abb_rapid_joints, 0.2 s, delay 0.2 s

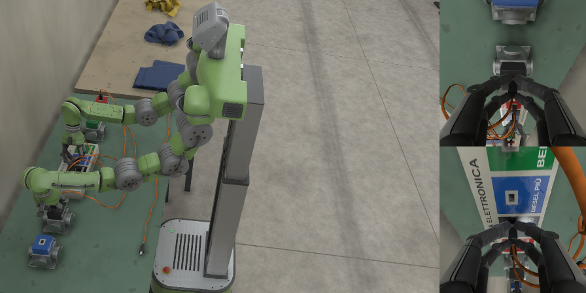R joints -15 28 18 59 155 123 -23, 592 18 99, 1 32 -95, -100 1 0, 4, tips 18 -10 147, 18 10 146, -18 11 146, -18 -11 146. L joints 20 23 39 42 143 142 -71, 586 298 139, 0 -32 -95, 100 -2 1, 4, tips 18 10 146, 18 -10 147, -18 -11 147, -18 11 147. Torso joints 747. Base. Camera 73 1337 1502, -6 -73 -68, -99 -3 12
T_ROB_R: MoveAbsJ [-14.9,28.1,17.9,58.9,155.2,123.2,-23.4], vmax, fine, tool0;
T_ROB_R: g_MoveTo 4.1;
T_ROB_R: Set_thumb [18.4,-10.0,146.8];
T_ROB_R: Set_index [18.4,10.1,146.4];
T_ROB_R: Set_middle [-18.4,10.9,146.5];
T_ROB_R: Set_ring [-18.4,-10.6,146.3];
T_ROB_L: MoveAbsJ [19.7,23.4,39.2,42.2,143.1,142.5,-70.9], vmax, fine, tool0;
T_ROB_L: g_MoveTo 3.8;
T_ROB_L: Set_thumb [18.4,10.0,146.3];
T_ROB_L: Set_index [18.4,-9.8,146.6];
T_ROB_L: Set_middle [-18.4,-10.5,146.9];
T_ROB_L: Set_ring [-18.4,10.7,146.9];
Set_torso [746.6];
Set_base [0.0,0.0,0.0];

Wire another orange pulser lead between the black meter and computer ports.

T_ROB_R: MoveAbsJ [-15.0,30.1,15.1,56.1,157.3,118.9,-21.8], vmax, fine, tool0;
T_ROB_R: g_MoveTo 4.6;
T_ROB_R: Set_thumb [18.4,-10.2,146.9];
T_ROB_R: Set_index [18.4,10.4,146.6];
T_ROB_R: Set_middle [-18.4,8.9,146.4];
T_ROB_R: Set_ring [-18.4,-10.0,146.7];
T_ROB_L: MoveAbsJ [19.4,25.5,34.7,41.8,145.7,138.1,-68.2], vmax, fine, tool0;
T_ROB_L: g_MoveTo 4.3;
T_ROB_L: Set_thumb [18.4,10.2,146.4];
T_ROB_L: Set_index [18.4,-10.2,146.8];
T_ROB_L: Set_middle [-18.4,-10.0,147.1];
T_ROB_L: Set_ring [-18.4,9.7,147.1];
Set_torso [744.9];
